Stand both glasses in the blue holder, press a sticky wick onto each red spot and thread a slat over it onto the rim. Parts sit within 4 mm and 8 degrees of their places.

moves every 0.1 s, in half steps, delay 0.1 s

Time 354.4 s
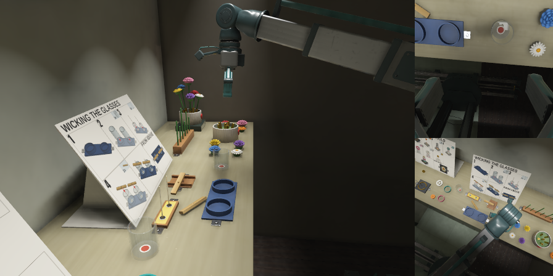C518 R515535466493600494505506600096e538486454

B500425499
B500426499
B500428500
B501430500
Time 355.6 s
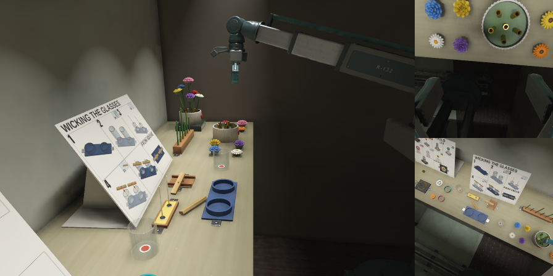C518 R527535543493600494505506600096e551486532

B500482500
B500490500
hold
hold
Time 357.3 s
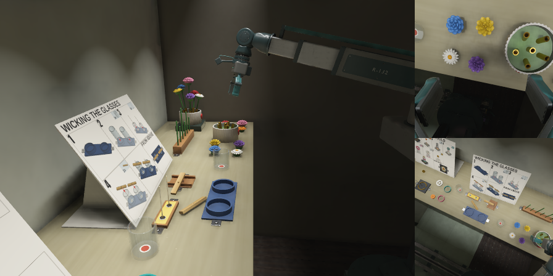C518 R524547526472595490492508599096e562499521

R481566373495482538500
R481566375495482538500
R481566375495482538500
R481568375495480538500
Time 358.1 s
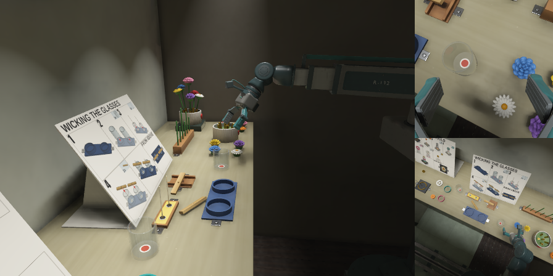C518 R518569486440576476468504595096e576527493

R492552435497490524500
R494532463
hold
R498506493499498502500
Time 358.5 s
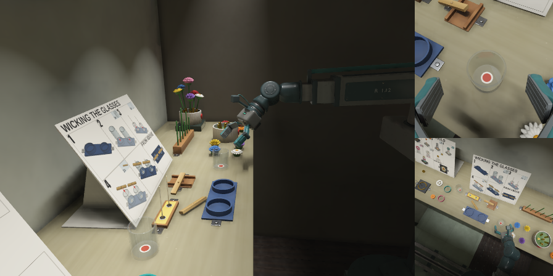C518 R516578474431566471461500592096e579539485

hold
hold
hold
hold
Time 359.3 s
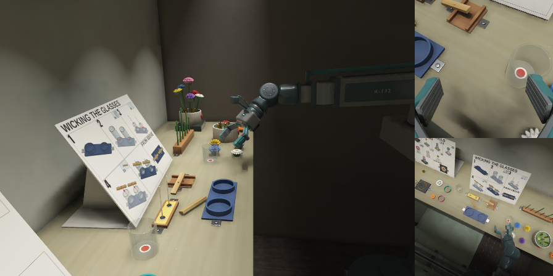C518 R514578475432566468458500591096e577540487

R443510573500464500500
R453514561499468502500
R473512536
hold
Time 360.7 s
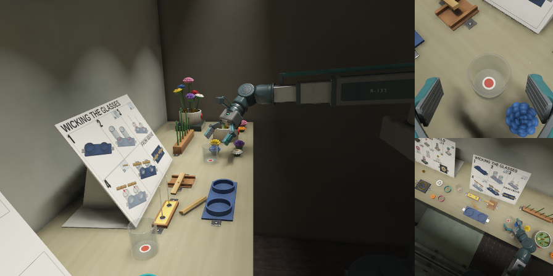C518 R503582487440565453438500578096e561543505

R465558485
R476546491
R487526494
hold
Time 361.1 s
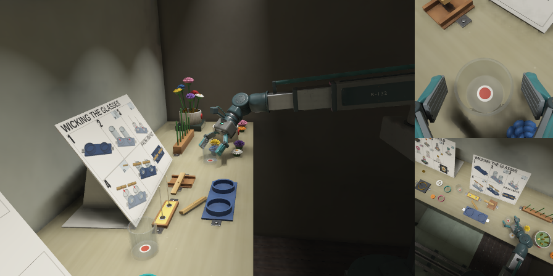C518 R498591485440565453438500578082e555551504

hold
R500500500500500500468
R500500500
hold
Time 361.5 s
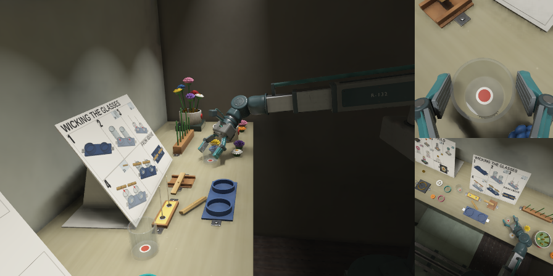C518 R497592485440565453438500578073e555552504

hold
R500496500
R500474500
R500450500
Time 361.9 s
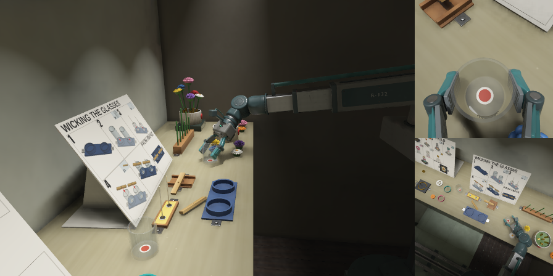C518 R497592485440565453438500578059e555552504

R500450500
hold
R500488500
hold
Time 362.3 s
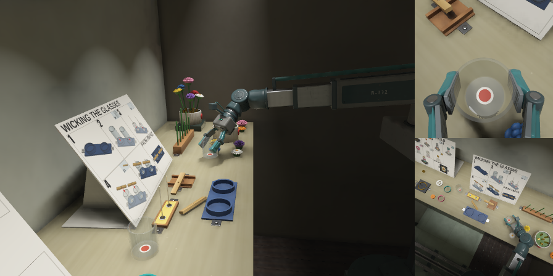C518 R497586485440565453438500578059e555546504

hold
R503490484
R507482462
R513476427
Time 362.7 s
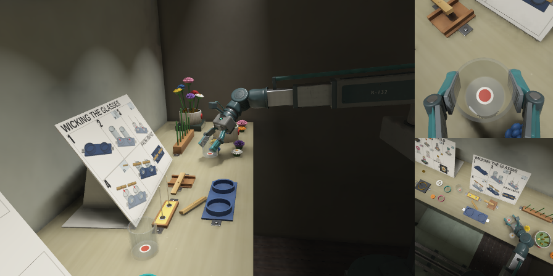C518 R497585484440565453438500578059e555546503

R519476395
R524480371
R525486359
R528492356
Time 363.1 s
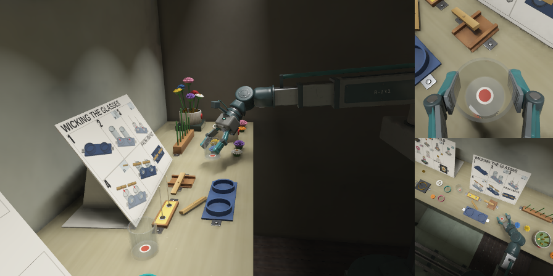C518 R500581467440565453438500579059e558543491

R527500354
R526508355
R524516363
R521522387
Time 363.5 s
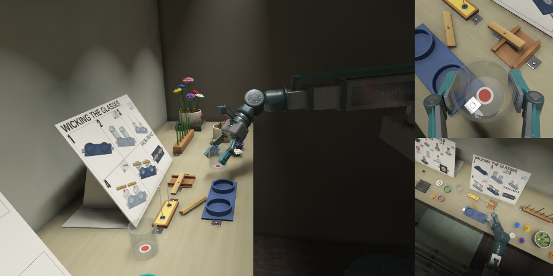C518 R504582444440565453438500579059e562542471

R516522417
R510518453
hold
hold
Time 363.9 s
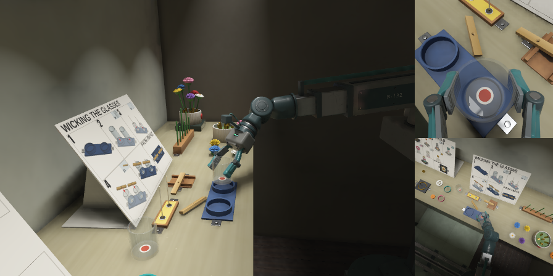C518 R506585431440565453438500579059e565545459

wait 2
R502504499
R502510499
R503518497
R502526499
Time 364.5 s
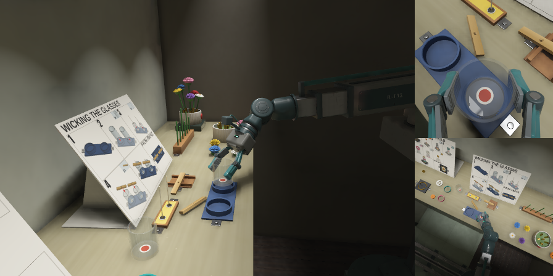C518 R507586430440565453438500578059e565546458

R502526499
R502522501
R500514500
R500508500501500498517
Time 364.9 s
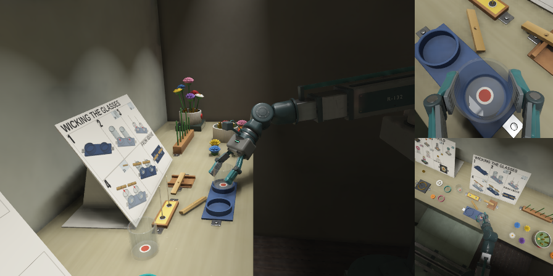C518 R507590430440565453438500578059e566549458

hold
hold
hold
hold
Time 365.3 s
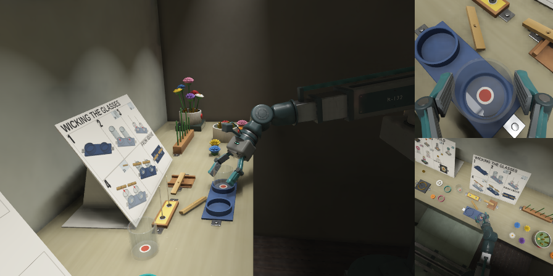C518 R507591430441565453438500578075e565550458

hold
R500484500
R498464499
R494436492
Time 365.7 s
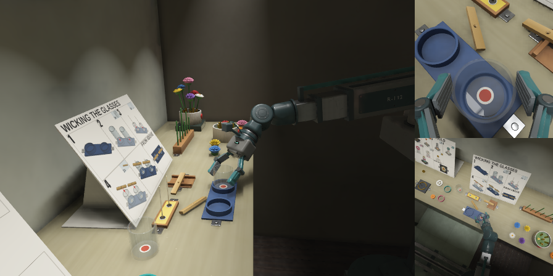C518 R507590430441565453438500578076e565550458

R487414481500498500520
R471410456499496502500
R453418432500494500500
R436436406500494500500
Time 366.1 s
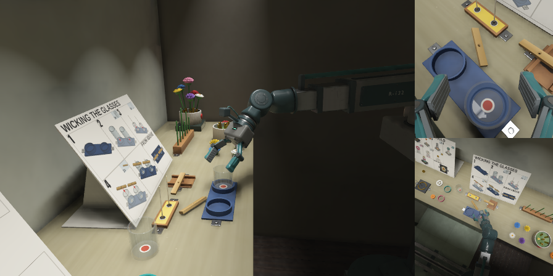C518 R504577426441565452437500578088e564540456

R424452392500494500500
R418468382499492502500
R417480379499492502500
R417490379499492502500
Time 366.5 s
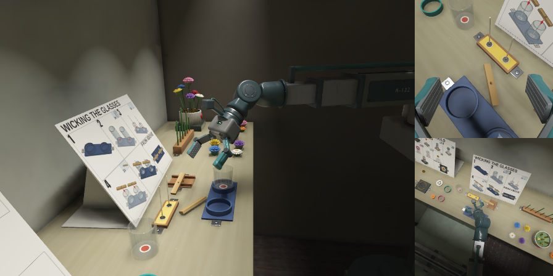C518 R492569409443566450434500575096e551532443

R417496379498494499500
R417506377498494499500
R419518380498494499500
R423536387500492500500
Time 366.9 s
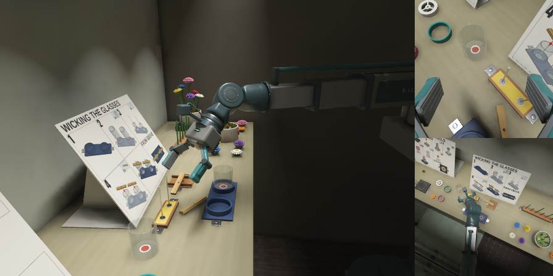C518 R479569390445565448432500573096e536532427

R430550398500492500500
R447558424
R465554448499496502500
R483536474
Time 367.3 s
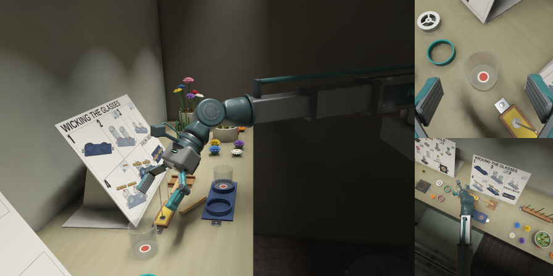C518 R468577374447566446429500570096e523537413

R493520488
hold
hold
hold
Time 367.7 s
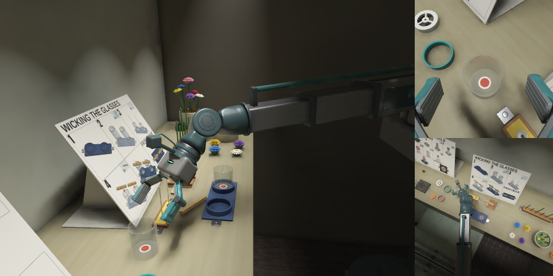C518 R467580372447565446428500570096e521542411

R493512494
R487526488
R478548477
R471562471501500498482
R474560474
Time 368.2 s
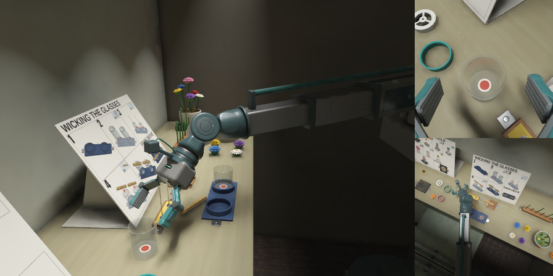C518 R465583371447565446428500570096e519545409

R480546482500500500500
R490528491
hold
hold
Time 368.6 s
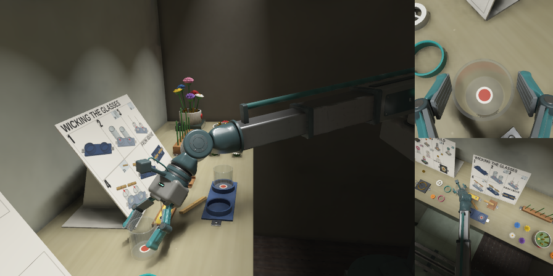C518 R461592367447565446428500570078e515552406

R500500500500500500468
hold
hold
hold
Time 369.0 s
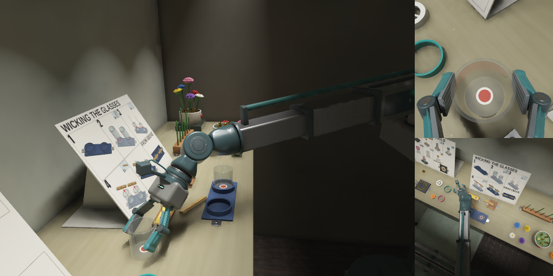C518 R461592367447565446428500570062e515553406

hold
hold
R500494500
R500472500
R500450500
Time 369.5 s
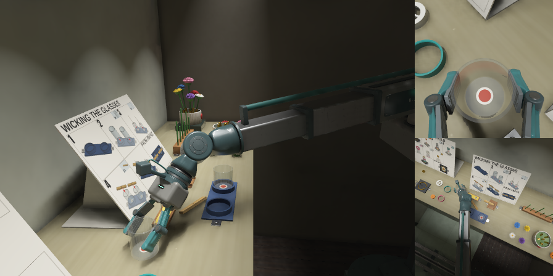C518 R461592367447565446428500570058e515552406

R500452500
R500468500
R500488500
hold
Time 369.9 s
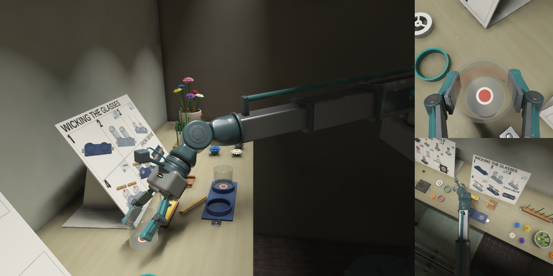C518 R461586367447565446428500570058e515547406

hold
R507488506
R516478515500502500500
R538464534500504500500
R559460553500506500500
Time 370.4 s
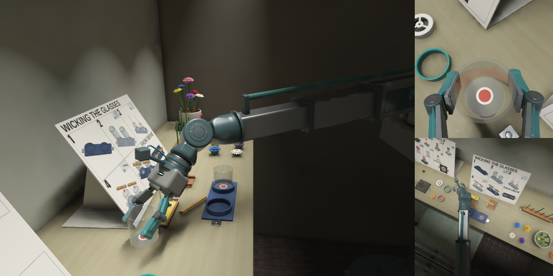C518 R462584367447565446428500570058e516545406

R578468569500508500500
R589478579500508500500
R595490582500508500500
R596498583500508500500
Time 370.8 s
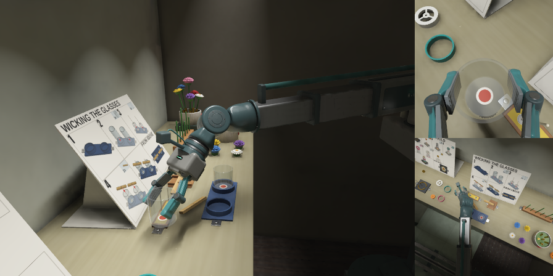C518 R473579377445565448431500573058e528541414

R598506585500508500500
R596512585500508500500
R593522582500508500500
R586528576500508500500
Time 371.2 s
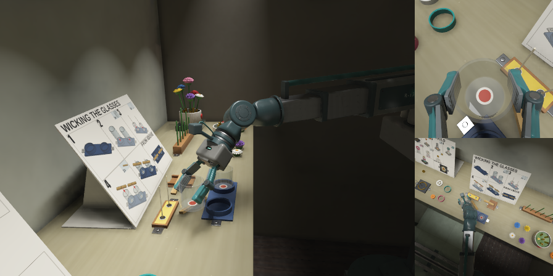C518 R488579390443565450434500575058e545541425

R570532560
R550528544501504498500
R528518525
R513510512
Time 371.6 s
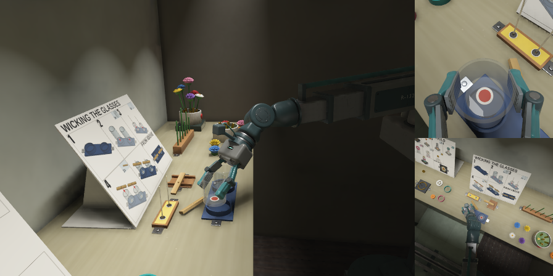C518 R501584401441565452437500578058e559545434

hold
hold
hold
R500504500
R502512501
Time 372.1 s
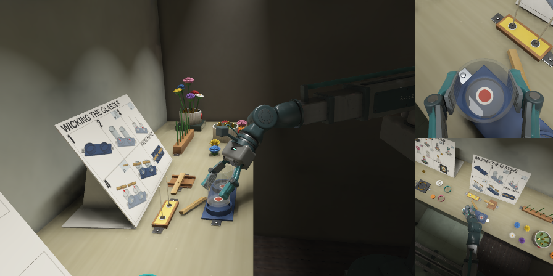C518 R502585403441565452437500578058e560545435

R502522501
R502528501
R500526500
R500522500
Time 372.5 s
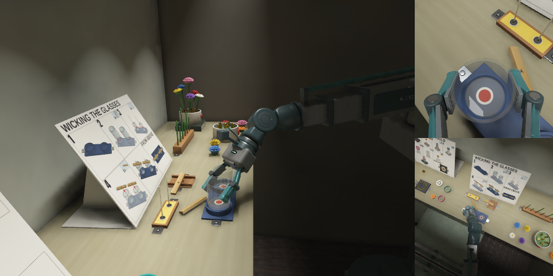C518 R502588403441565452437500578058e560548435

R500514500
R500508500500500500518
hold
hold
